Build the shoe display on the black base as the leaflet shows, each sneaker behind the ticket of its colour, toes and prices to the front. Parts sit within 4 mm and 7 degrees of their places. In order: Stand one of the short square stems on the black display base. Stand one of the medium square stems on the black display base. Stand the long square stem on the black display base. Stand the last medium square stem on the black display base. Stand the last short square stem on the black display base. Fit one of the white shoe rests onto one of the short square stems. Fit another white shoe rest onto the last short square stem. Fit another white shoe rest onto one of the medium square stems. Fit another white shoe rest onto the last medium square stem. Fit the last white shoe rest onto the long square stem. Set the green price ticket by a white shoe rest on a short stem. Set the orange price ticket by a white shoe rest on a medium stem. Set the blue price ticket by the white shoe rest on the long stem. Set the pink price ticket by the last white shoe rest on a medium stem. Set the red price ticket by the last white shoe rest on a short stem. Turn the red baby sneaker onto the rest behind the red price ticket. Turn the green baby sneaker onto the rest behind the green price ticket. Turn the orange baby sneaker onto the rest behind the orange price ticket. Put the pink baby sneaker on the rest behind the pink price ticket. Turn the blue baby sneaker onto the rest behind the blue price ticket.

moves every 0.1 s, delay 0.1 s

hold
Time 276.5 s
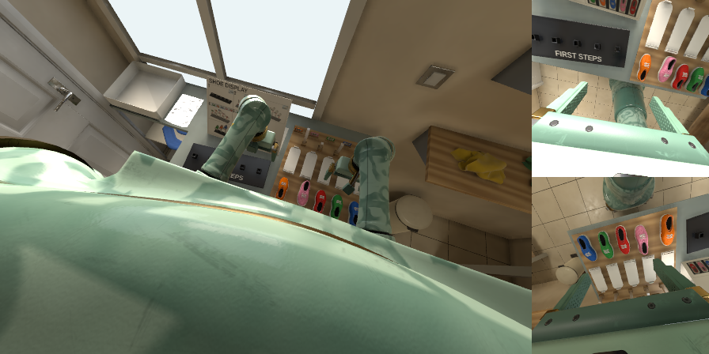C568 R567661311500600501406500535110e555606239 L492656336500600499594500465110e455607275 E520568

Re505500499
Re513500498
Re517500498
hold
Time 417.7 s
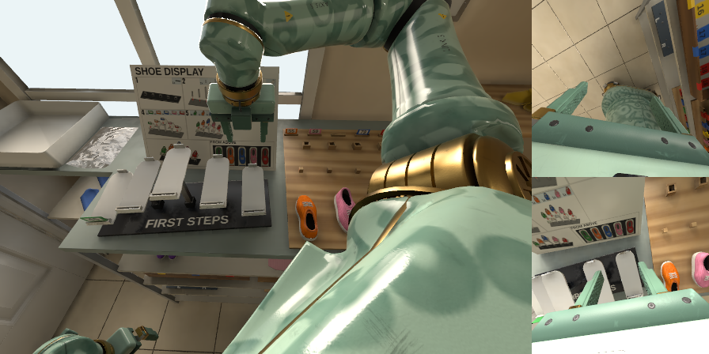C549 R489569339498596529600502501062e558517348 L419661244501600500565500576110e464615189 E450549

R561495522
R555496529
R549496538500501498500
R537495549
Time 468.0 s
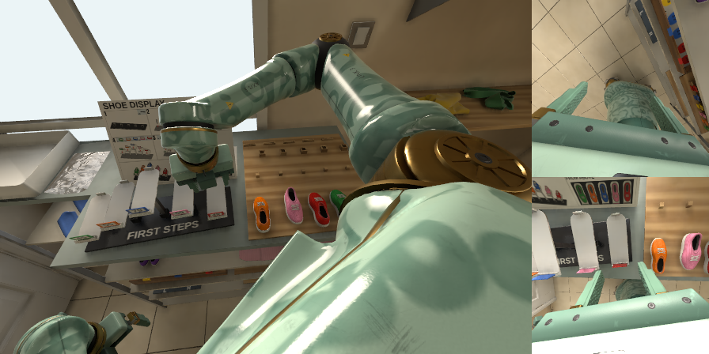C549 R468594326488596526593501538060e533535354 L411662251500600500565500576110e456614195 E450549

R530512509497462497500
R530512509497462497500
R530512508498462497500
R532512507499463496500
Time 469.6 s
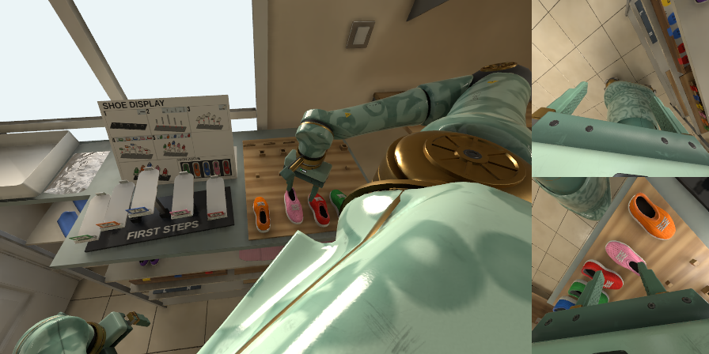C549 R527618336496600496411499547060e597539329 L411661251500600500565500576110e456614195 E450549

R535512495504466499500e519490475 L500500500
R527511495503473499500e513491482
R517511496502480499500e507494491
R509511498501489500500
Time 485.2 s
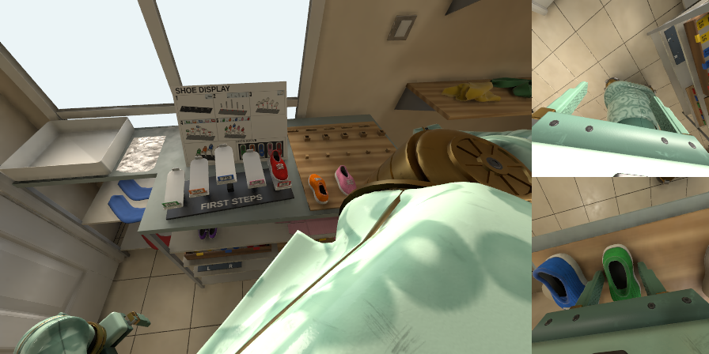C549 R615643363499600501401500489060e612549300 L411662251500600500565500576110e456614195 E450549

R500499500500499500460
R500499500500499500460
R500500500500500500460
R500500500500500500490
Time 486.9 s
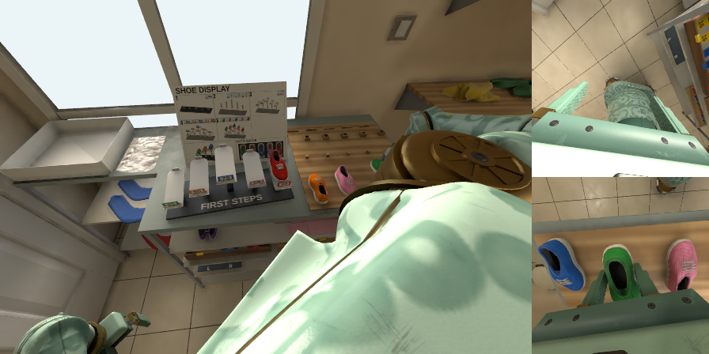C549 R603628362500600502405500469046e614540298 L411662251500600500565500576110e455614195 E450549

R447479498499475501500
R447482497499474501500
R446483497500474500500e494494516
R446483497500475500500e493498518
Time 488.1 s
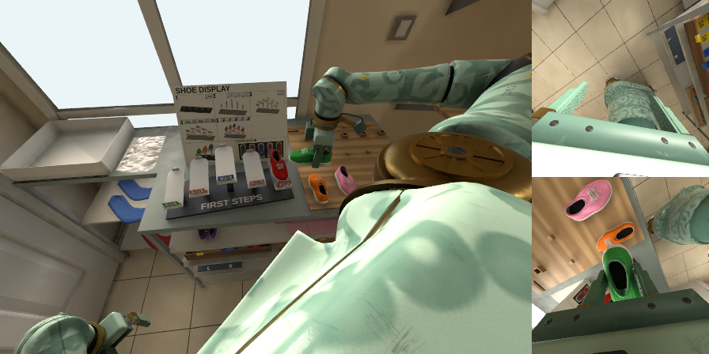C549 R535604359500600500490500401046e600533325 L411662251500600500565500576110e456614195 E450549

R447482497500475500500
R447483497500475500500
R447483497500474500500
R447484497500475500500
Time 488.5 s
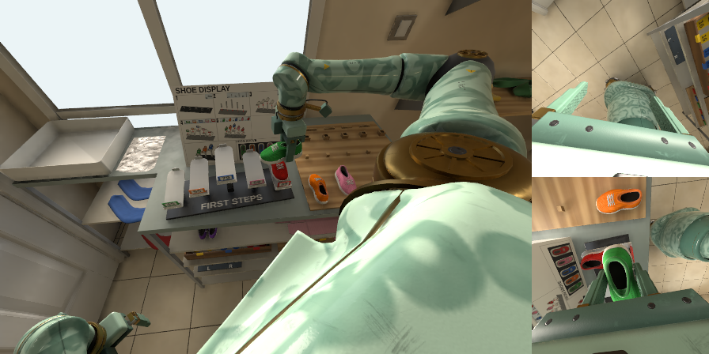C549 R512597358500600500528500404046e585537339 L411662251500600500565500576110e456614195 E450549

R448485497500475501500e452501524
R449491497500475501500
R448495498501475501500
R448499497501475501500
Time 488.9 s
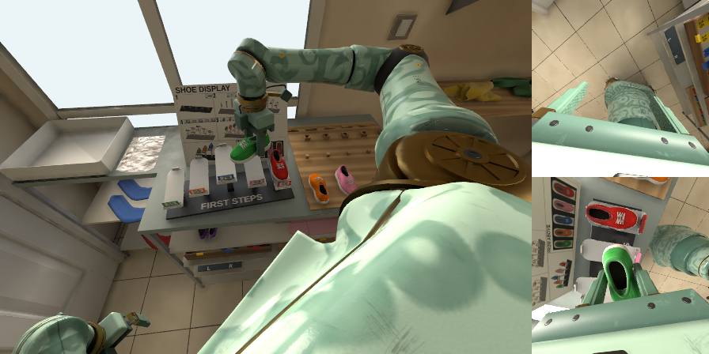C549 R490591357500600499562500421046e565538350 L411661251500600500565500576110e456614195 E450549

R447500497500475501500
R448500497500475500500
R449501497501475500500
R453504497501477501500
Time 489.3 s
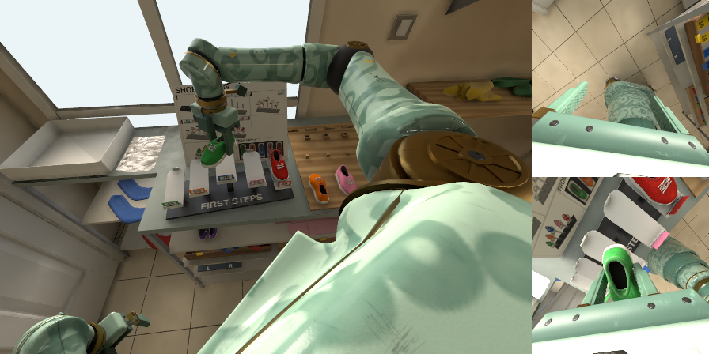C549 R467591356501600499587499450046e542538354 L411661251500600500565500576110e456614195 E450549

R457509497500479501500
R455515498500478501500
R451520498501476501500
R450524498501476501500
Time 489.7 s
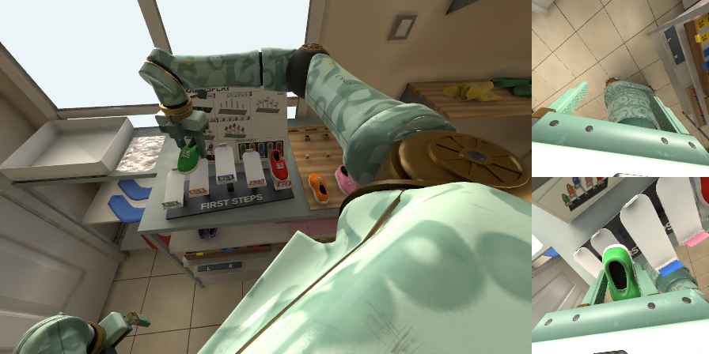C549 R446596355501600499598499482046e521538352 L411661251500600500565500576110e456614195 E450549

R451527498500477501500
R459529498500480502500
R469531499501484502500
R482526500501491501500
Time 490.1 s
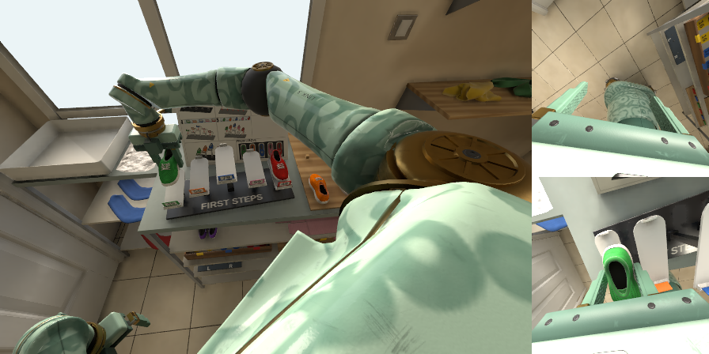C549 R427607354500600499599500515046e500543344 L412661251500600500565500576110e456614195 E450549

R494518500
R500510500
R501504500500500501500
hold
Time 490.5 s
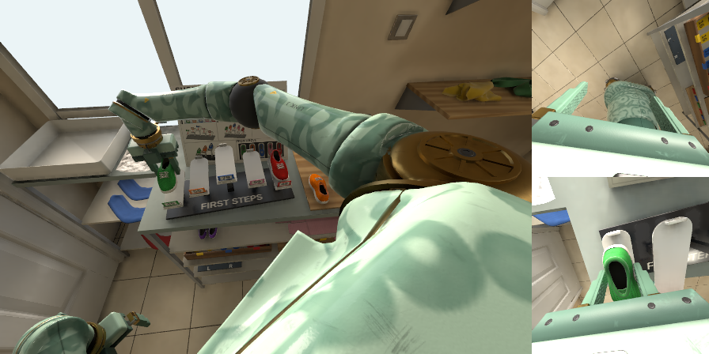C549 R424614354500600500598500520046e494548339 L411661251500600500565500576110e456614195 E450549

hold
hold
R501506502500501500500
R500513504
R500514504500501499500
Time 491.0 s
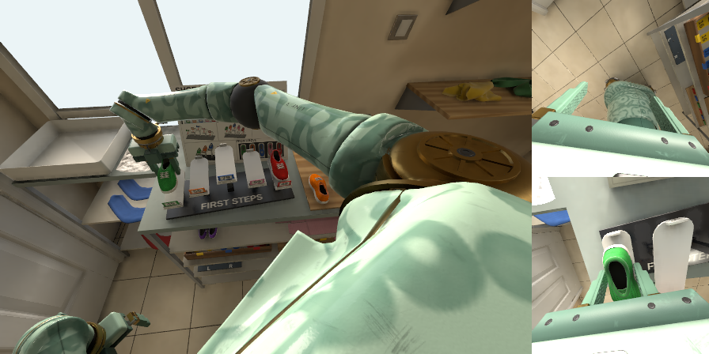C549 R424615354500600500598500519046e494548339 L411661251500600500565500576110e456614195 E450549

R500512503501501499500
R500511502501501500500
R500511501
R500509501
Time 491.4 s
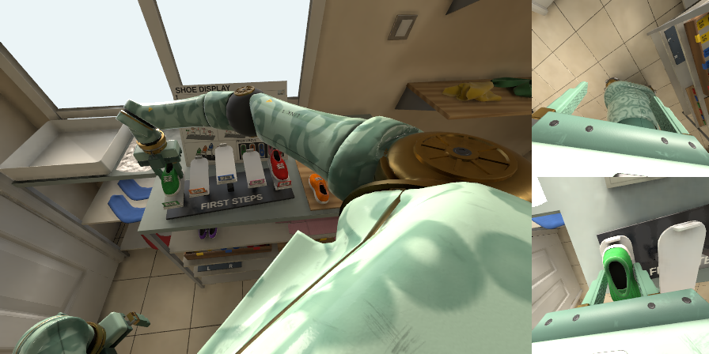C549 R424621355501600500598499518046e492551337 L412661251500600500565500576110e456614195 E450549

R500506502
R500504501
R500503500
R500503500
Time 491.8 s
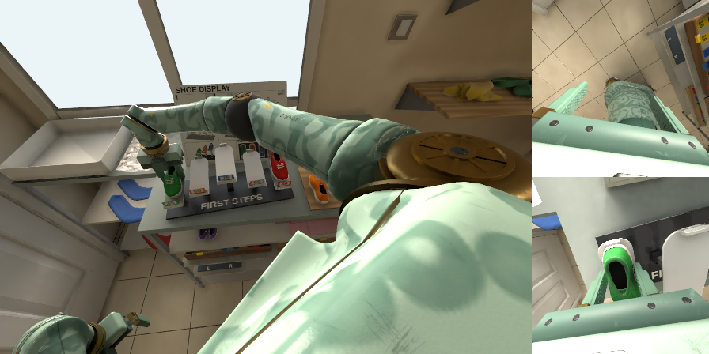C549 R424624356500600500598500518046e491553336 L412661251500600500565500576110e456614195 E450549

R500503500500500500514
hold
hold
hold
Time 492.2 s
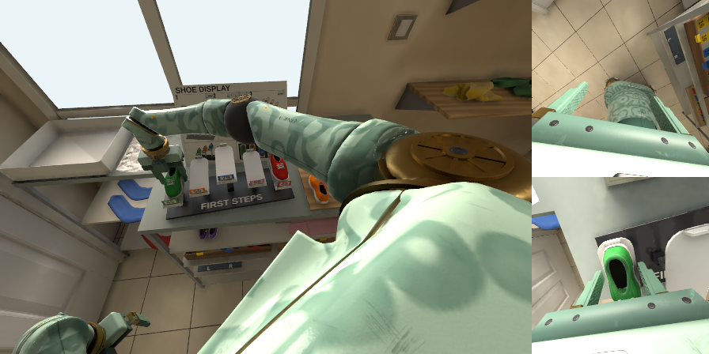C549 R423626356500600500598500518060e491554335 L412661251500600500565500576110e456614195 E450549

R501498500
R501490500
R501480500
R502470500
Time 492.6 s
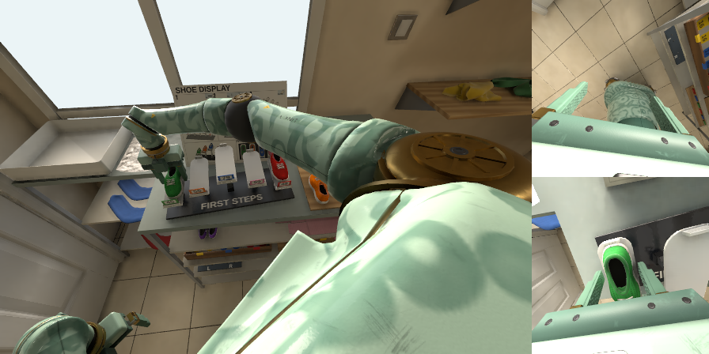C549 R424624356500600501598500518060e492553336 L412661251500600500565500576110e456614195 E450549

R506464500500498500500
R517467500500488500500
R529474500499477500500
R542479499499470499500
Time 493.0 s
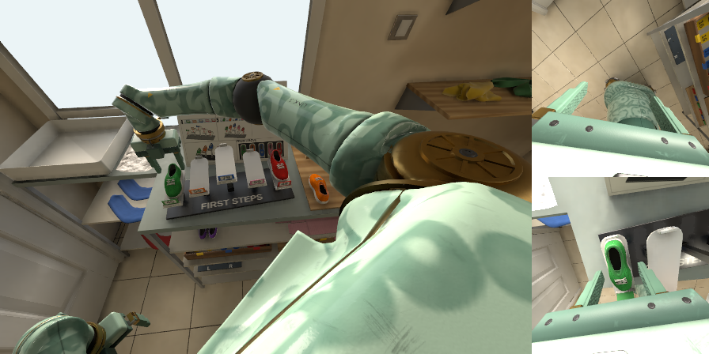C549 R427611356500600501597500525060e498545342 L412661251500600500565500576110e456614195 E450549

R549481499499465499500
R552483499499463499500
R553484499499463499500
R553485499499463499500
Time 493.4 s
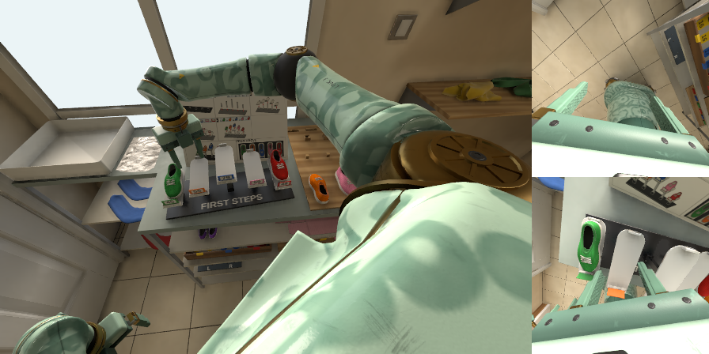C549 R446602356500600501573500568060e518538352 L411661251500600500565500576110e456614195 E450549

R553486500499463499500
R553488500499463499500
R552491499499463499500
R552499499499462499500
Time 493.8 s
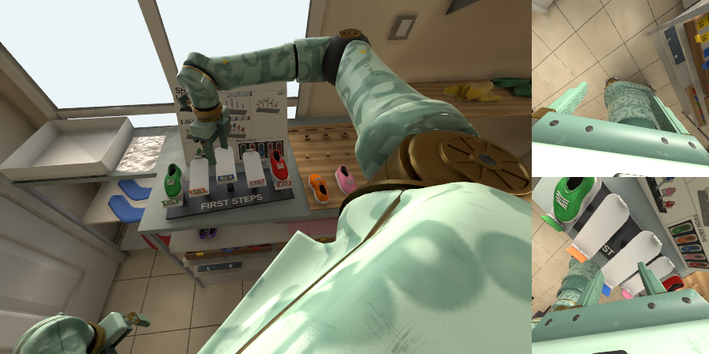C549 R466597356499600501534499594060e541533354 L411661251500600500565500576110e456614195 E450549

R553506499500462499500
R552512500500463499500
R552516500500464499500
R553517500500463499500
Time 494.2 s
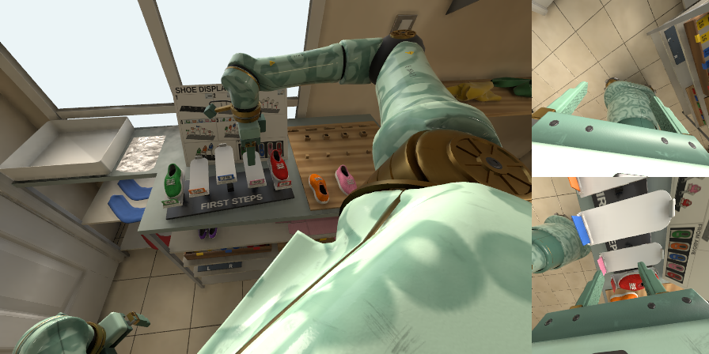C549 R488597356499600501479499598060e563533350 L411661251500600500565500576110e456614195 E450549

R553516499500463499500
R552516499500464499500
R551516499500464499500
R550516500500464499500
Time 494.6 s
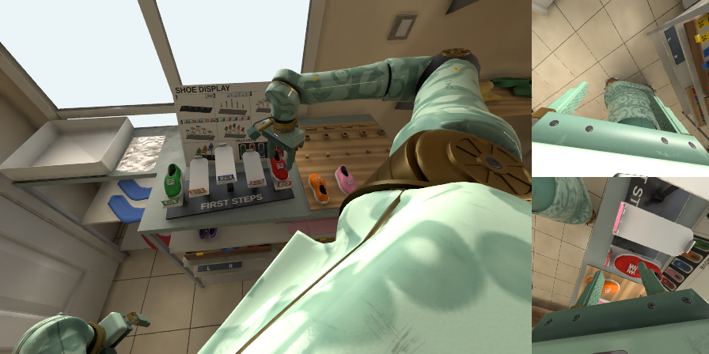C549 R513605356499600501426499567060e583538340 L411661251500600500565500576110e456614195 E450549

R547517500500466499500
R544522499500469499500
R542527499500471499500
R538530500500473499500e517501480
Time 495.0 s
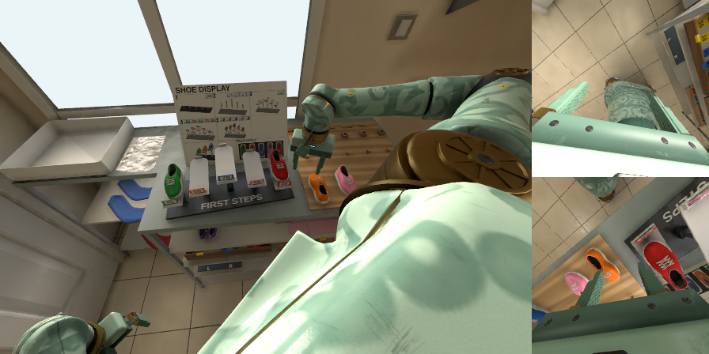C549 R534614355499600501403499523060e598540327 L411661251500600500565500576110e456614195 E450549

R532529500500476500500e512503485
R519522500500485500500
R509515499
R502509499
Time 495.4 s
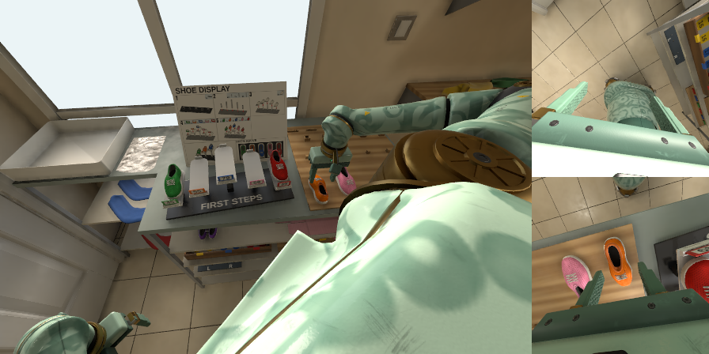C549 R546626356499600501401499490060e603541320 L411662251500600500565500576110e455614195 E450549

hold
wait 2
R500499500
hold
hold
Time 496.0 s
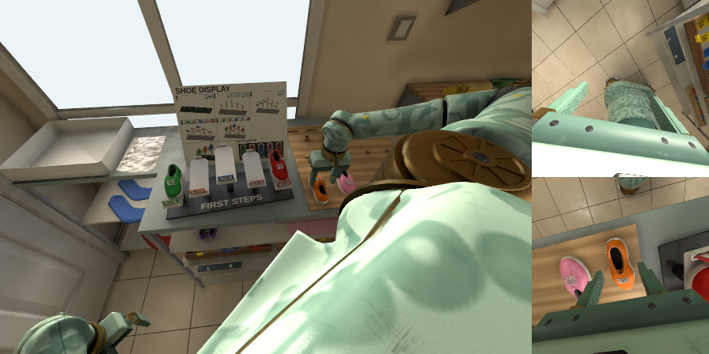C549 R547628355499600501401499489060e603541321 L411662251500600500565500576110e456614195 E450549

R502507499
R504516499
R503524500e492497512
R501527500501500500500e487495518
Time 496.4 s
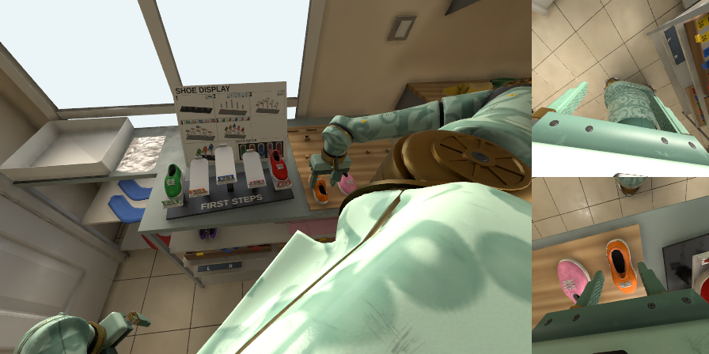C549 R548633355499600501401499489060e602541322 L411662251500600500565500576110e455614195 E450549

R501523499e488497516
R500515499500500500460e492499510
R500506500500500500460e496500506
R500501500500500500460e499499501
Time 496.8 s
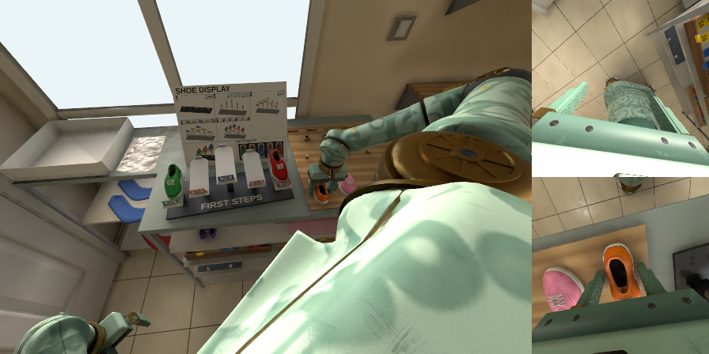C549 R548642355500600501401500489059e597540328 L411662251500600500565500576110e455614195 E450549

R500500500500500500490e500499500
R500498500500500500490
R500491500500500500490
R498481500500501500500
R492469500500507500500
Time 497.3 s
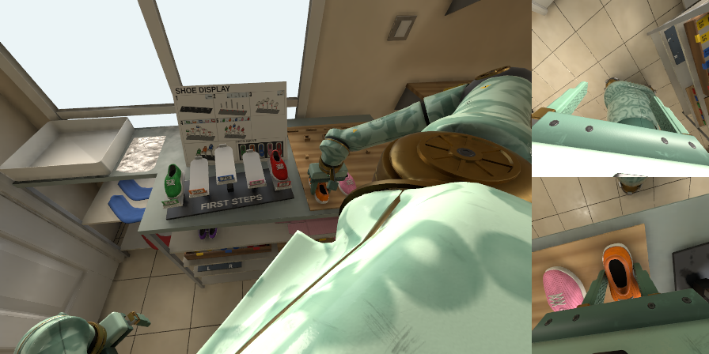C549 R548641355499600501401500489046e597539328 L411662251500600500565500576110e455614195 E450549

R484459499500513500500
R476455500500520500500
R471455501500525500500
R466459501500528500500
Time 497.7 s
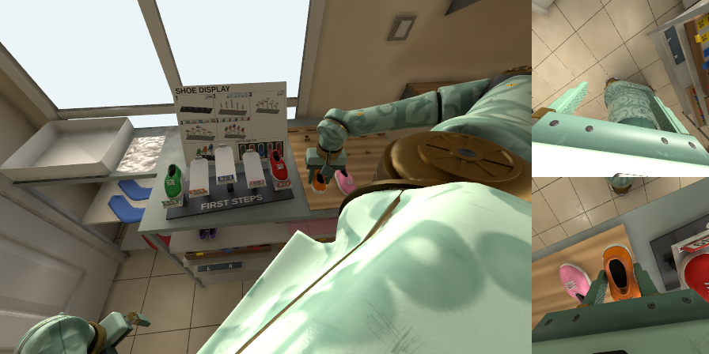C549 R543627355499600501400499503046e600537325 L411662251500600500565500576110e455614195 E450549

R463464501499530500500
R465473501499529500500
R469482501500526500500
R466486501500529500500
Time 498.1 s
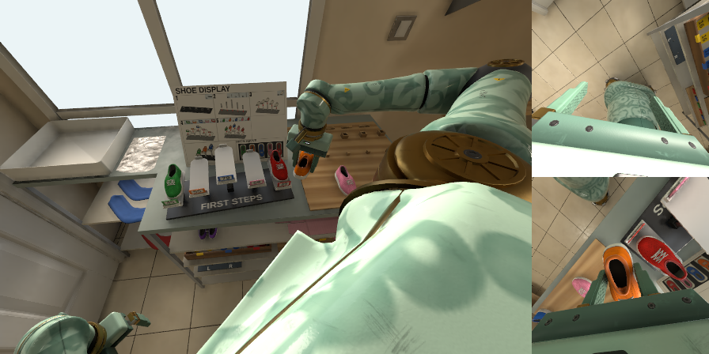C549 R529610356500600501410500544046e594538332 L411662251500600500565500576110e455614195 E450549

R460487501500534500500
R455487501500537501500
R454487501501538501500
R455488500501538500500e460495522
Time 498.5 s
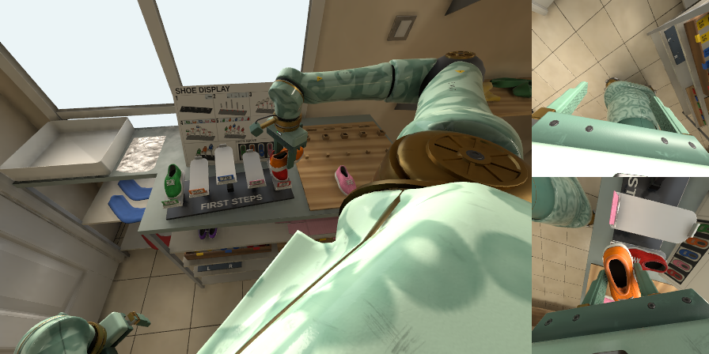C549 R511604357501600500446500584046e581538342 L411662251500600500565500576110e456614195 E450549

R456488501500538500500
R455488502500539501500
R455489501500539501500
R456488500501538501500
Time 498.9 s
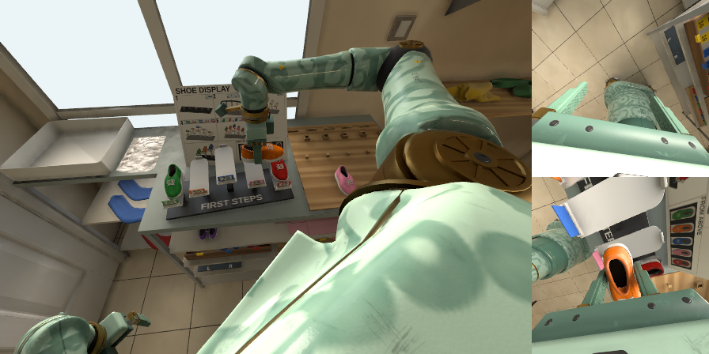C549 R491598357501600500501500600046e563536351 L411662251500600500565500576110e455614195 E450549

R455488500501538501500
R455491501501538500500
R456494501500537500500
R460493501500534501500
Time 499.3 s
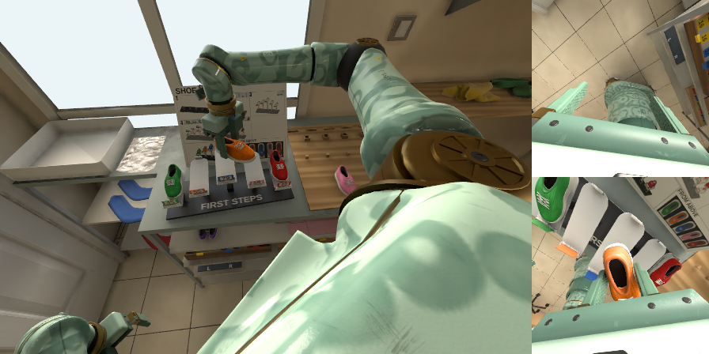C549 R474594358500600500549500587046e544537354 L411662251500600500565500576110e455614195 E450549

R464493501501532501500
R465503501501531501500
R466516501501529501500
R471526501501525500500
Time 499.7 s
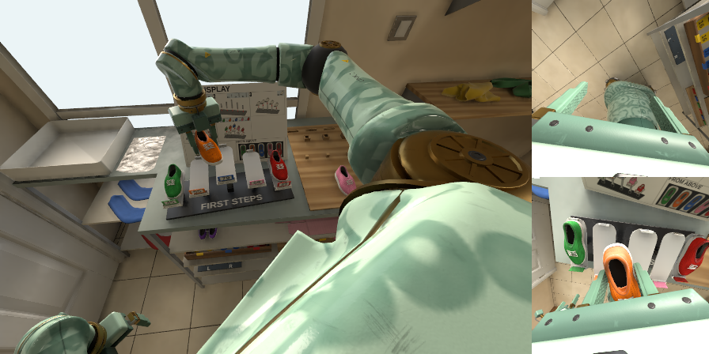C549 R457592358500600500586500552046e527538354 L411662251500600500565500576110e455614195 E450549

R479530501501519500500
R489525500501510501500
R497517500
R501508500
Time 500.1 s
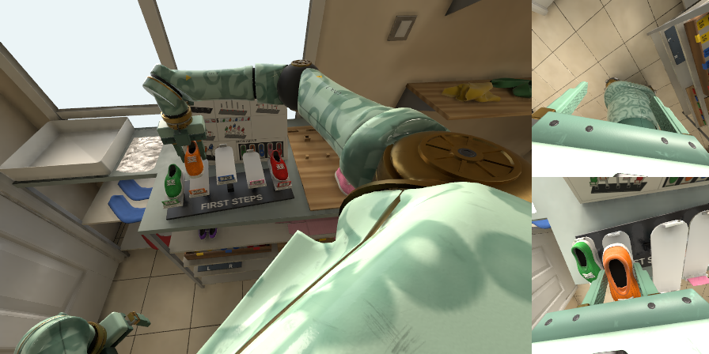C549 R445604359500600500598500520046e517545351 L411662251500600500565500576110e456614195 E450549

R501503500500500500500
hold
hold
hold
